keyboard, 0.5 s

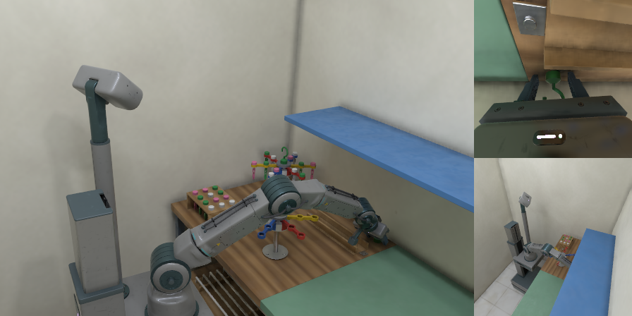R 539 918 1395, 47 76 44, -69 1 72, 56. Base. Camera 934, 1 40 92, 100 -3 0

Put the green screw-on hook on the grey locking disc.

> w1 x56
